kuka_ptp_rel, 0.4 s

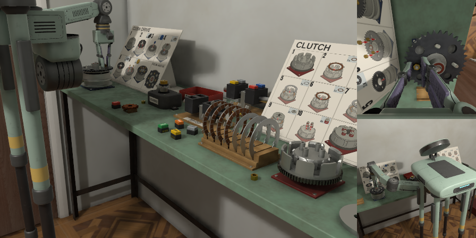R joints -94 108 83 81 73 100 103, 575 444 107, 0 0 -100, -100 3 0, 20. Torso joints 591. Base. Camera -90 -1032 356, 57 76 -31, 81 -59 1

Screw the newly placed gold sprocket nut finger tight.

PTP_REL {A1 0.16, A2 3.33, A3 3.90, A4 -0.17, A5 -3.75, A6 -3.05, A7 -49.73}
GRIP(20.4)
